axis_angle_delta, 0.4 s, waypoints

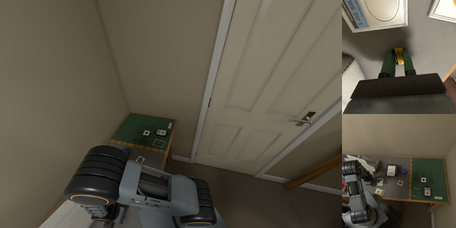R 238 298 832, 0 0 -100, -64 -77 0, 22. Base. Camera 12 123 1600, 66 -39 -65, -51 -86 0

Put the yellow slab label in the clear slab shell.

position: 1.2 -1.0 3.2; rotation: 0.87 -0.50 -0.01 0.3; gripper: 2.0
base: 0.0 0.0 0.0
